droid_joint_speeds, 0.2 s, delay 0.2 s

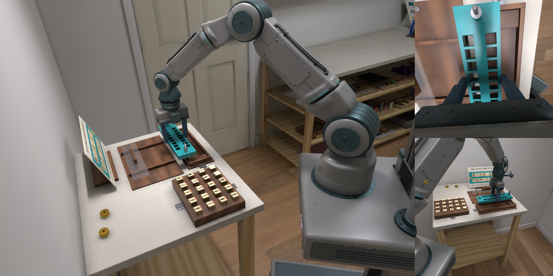R joints 23 43 7 86 -5 52 -141, 612 -183 64, 0 1 -100, -80 -60 0, 65. Torso joints 520. Base. Camera 243 714 615, 23 -83 -51, -97 -22 -8

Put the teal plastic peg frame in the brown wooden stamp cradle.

[0.06, 0.01, 0.00, 0.11, -0.01, -0.13, -0.05, 0.50, 0.001, 0.000, 0.000, 0.00]
